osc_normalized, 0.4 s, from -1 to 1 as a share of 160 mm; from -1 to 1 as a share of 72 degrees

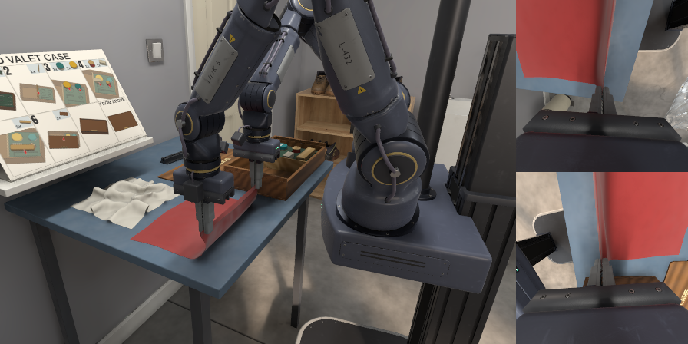R 356 30 81, 0 1 -100, 99 -10 0, 2. L 386 266 82, 0 0 -100, -99 11 0, 2. Base. Camera 106 796 451, 28 -88 -39, -95 -31 1

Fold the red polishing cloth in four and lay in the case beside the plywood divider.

[0.526, -0.064, 0.067, 0.013, 0.083, 0.000, 1.00, 0.508, -0.073, 0.062, 0.016, 0.083, 0.001, 0.99, 0.000, 0.000, 0.000]
